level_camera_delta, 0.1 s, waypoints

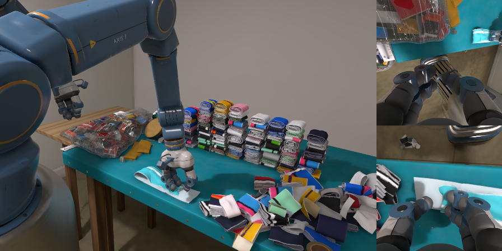R -1 442 712, 17 98 -11, -81 21 54, 20, tips 0 -22 116, 15 21 117, -15 20 117. L -391 296 912, 35 91 -23, 75 -42 -50, 8, tips 0 16 116, 15 -14 117, -15 -14 117. Camera 1231, 2 33 94, 100 -5 0

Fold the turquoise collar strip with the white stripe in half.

R502500498500500500499t500501500i500499500m500500500 L501500500500500500499t500500500i500500500m500500500
